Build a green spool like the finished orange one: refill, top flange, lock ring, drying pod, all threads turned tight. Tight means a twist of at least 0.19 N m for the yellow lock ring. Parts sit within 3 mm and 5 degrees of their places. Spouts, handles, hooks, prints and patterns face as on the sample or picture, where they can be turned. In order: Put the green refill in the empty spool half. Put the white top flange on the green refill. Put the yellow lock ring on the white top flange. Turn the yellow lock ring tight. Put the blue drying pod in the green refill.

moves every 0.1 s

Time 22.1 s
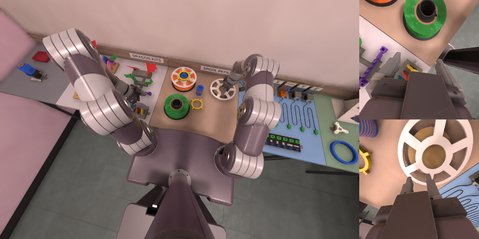C569 R585688377499600499580501560034e572585327 L447667344549587507523495403094e436555313

R526509499500520499500 L499499499501501499500
R513504500501510499500
hold
hold
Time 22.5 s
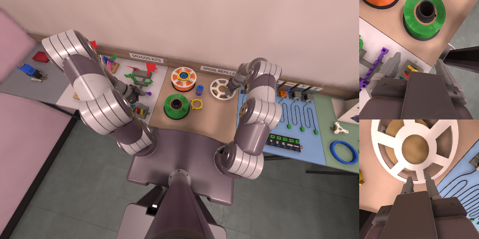C569 R592691377499600500590501544034e576588327 L447667344550586507522495403094e435555313

R500499499
hold
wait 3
R501499499 L501499498
hold
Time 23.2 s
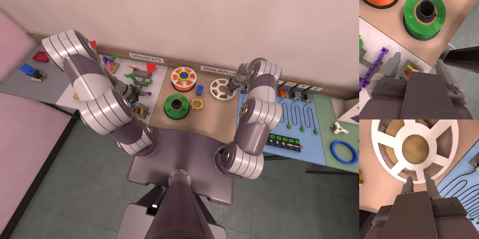C569 R592691377500600500590500545034e576588327 L447667344550587507522495403094e435555313

hold
L501499499
hold
R500500499
R501504499
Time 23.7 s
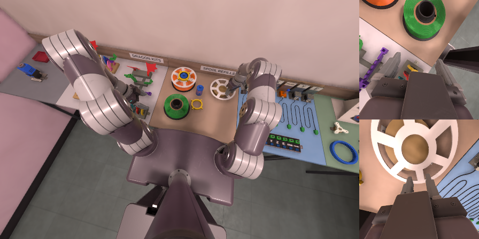C569 R592691377500600500590500545034e576588327 L447667344550587507522495403094e435555313

R501508499
R502514498
R502517499
R501515499
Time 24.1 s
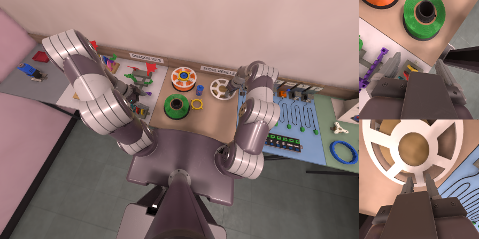C569 R593697377500600500590500545034e577593328 L447667344550587507522495403094e435555313

R501509499
R500504499
hold
hold
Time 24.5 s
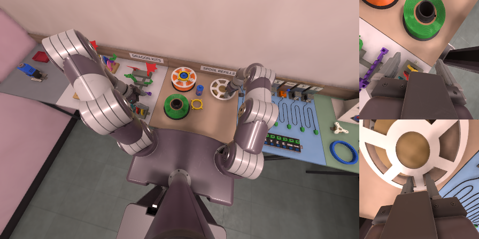C569 R593700377500600500590500545034e577596328 L447667344550587507522495403094e435555313

R501499499500500500466
hold
R500499499
hold
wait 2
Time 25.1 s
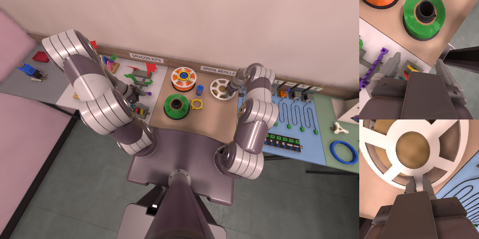C569 R593700377500600500590500545021e577596328 L447667344550587507522495403094e435555313

R499493498
R497486497
R489474495500499500500
R480463491
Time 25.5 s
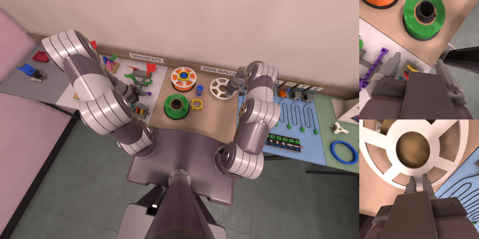C569 R592696376500600500589500545021e575590327 L447667344550587507522495403094e435555312

R470457487499498500500
R462458483499497500500
R455468480499496501500
R451479479500496501500
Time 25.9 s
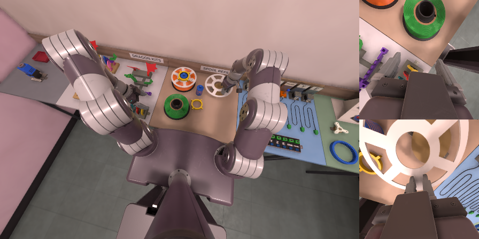C569 R576678370501600500587499548021e566572322 L447667344550587507522495403094e435555313

R446490477499496501500
R444496475499496501500
R442499474499495501500
R443499475500495501500
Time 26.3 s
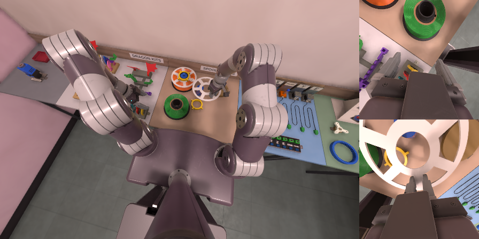C569 R556676361501600500585499553021e553564317 L447667344550587507522495403094e435555313

R443500475500496501500
R443500475500496501500
R443504474499495501500
R444507475499495501500
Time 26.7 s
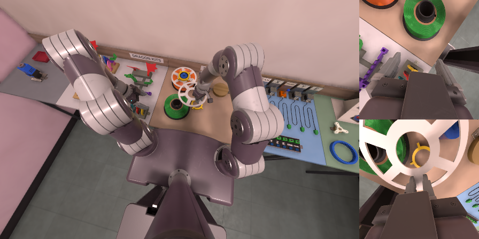C569 R529677350501600500581499559021e538562313 L447667344550587507522495403094e435555313

R446511476500496501500
R450512478500496501500
R461510483500497501500
R474507488500498501500
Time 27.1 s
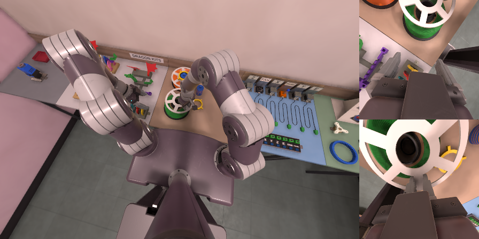C569 R509681342501600500577499564021e525565310 L448667344550587507522495403094e436555313

R487503493
hold
hold
hold
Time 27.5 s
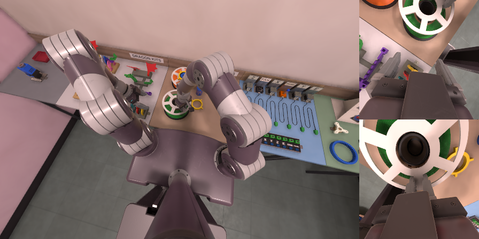C569 R506682340500600500577500564021e523565309 L448667344550587507522495403094e436555313

hold
R500502499
R500505500
R500507500
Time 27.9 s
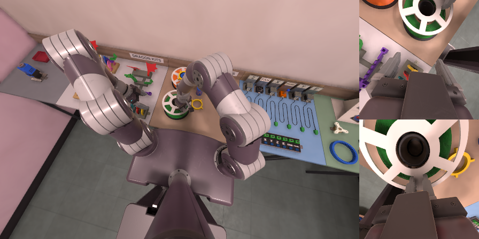C569 R506684341501600500577500564021e522566310 L448667344550586507522495403094e436555313

R501508499
R501507498
R501505499
hold
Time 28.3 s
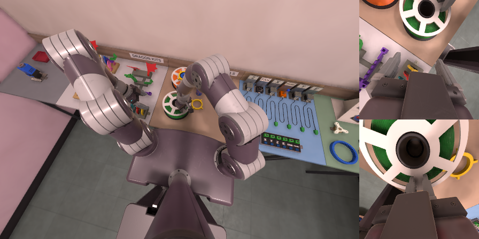C569 R506687341501600500577500564021e522569311 L448667344550587507522495403094e436555313

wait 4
R501499498
hold
hold
hold
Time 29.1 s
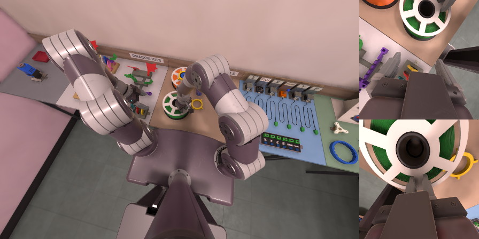C569 R506687340501600500577500564021e522569311 L448667344550586507522495403094e436555313

R501503499
R501507499
R501508499
R501506499
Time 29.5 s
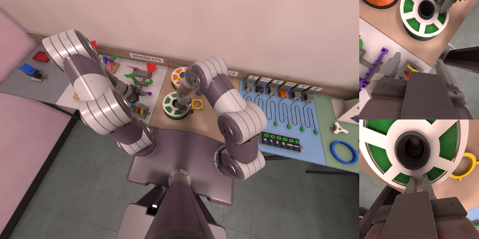C569 R506690340501600500577500564021e521571312 L448667344550587507522495403094e436555313

R501503499
R500501499
hold
hold
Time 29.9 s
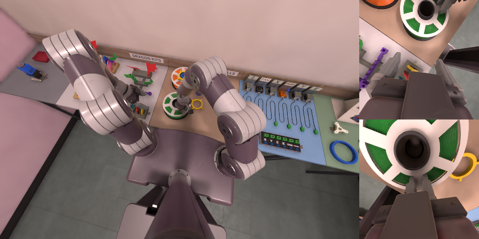C569 R506690341501600500577500564021e521572312 L447667344550587507522495403094e435555313

R500501499500500500513
hold
hold
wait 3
R501497498
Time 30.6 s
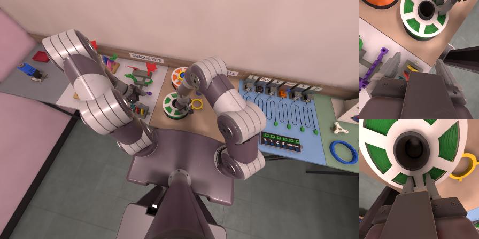C569 R506690341500600500577500564034e521572312 L447667344550586507522495403094e435555313

R501492498
R501482499500499501500
R502474500500498501500
R508471504500493500500
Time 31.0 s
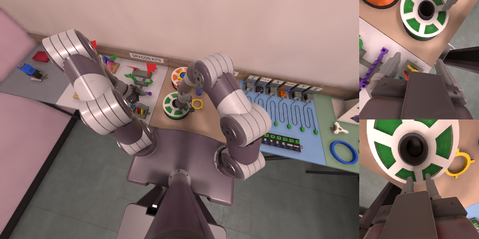C569 R506682341500600500575500566034e523566310 L448667344550586507522495403094e436555313

R516473510500485500500
R528481518500475500500
R537490524500467499504
R542502527500462499500
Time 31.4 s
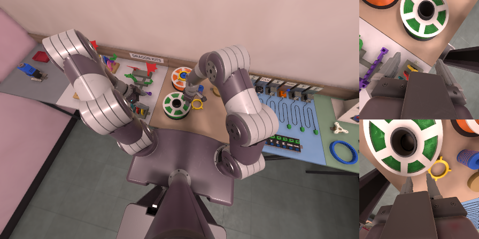C569 R518676349500600499544500590038e531562311 L448667344550586507522495403094e436555313

R544511528500460499523
R539522524501466500500
R529530517501474500522
R518533510501484499500
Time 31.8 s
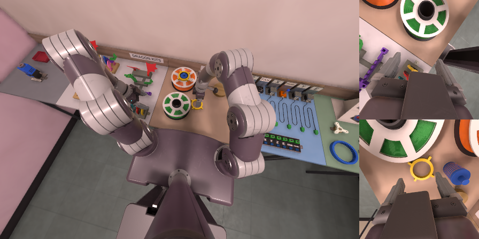C569 R532686358500600499501501600083e540570319 L447667344550587507522495403094e435555313

R509531504501492499511
R503524501
R501516499
R501507499
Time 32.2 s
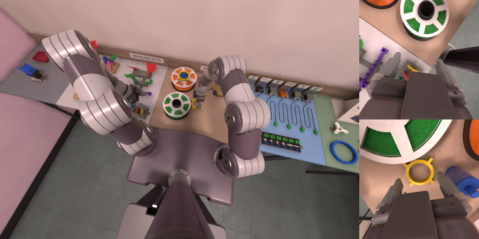C569 R534694359500600499496501600094e540578323 L447667344550586507522495403094e435555313

hold
hold
hold
hold
R500505500
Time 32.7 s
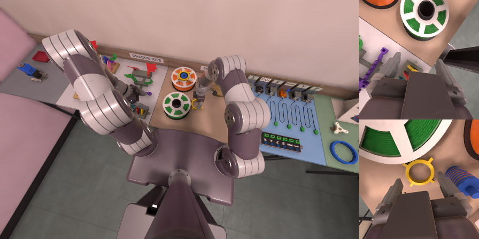C569 R534695359500600500497500600094e540579323 L447667344550586507522495403094e435555313

R500510500
R500517500
R500520500
R500517499
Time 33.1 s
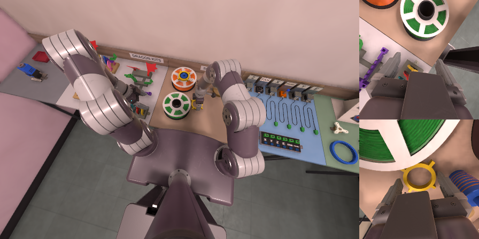C569 R533703360500600499497501600094e540584325 L447667344550587507522495403094e435555313

R500510499
hold
hold
R501499499
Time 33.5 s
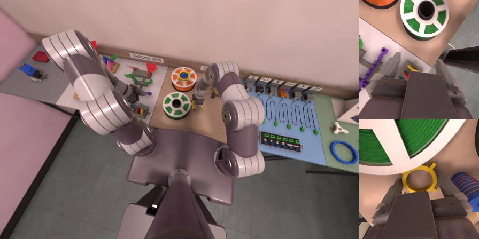C569 R533704360500600500497500600094e539587326 L447667344550586507522495403094e435555313

R501499499500500500460
R501499499500500500460
R501499499501500500460
R501499499501500500490
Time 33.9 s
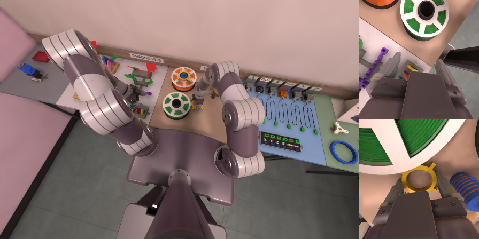C569 R534704360500600500497500600085e539587326 L447667344550586507522495403094e435555313

R501499499500500500490
R500499499500500500490
hold
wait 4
R501495499
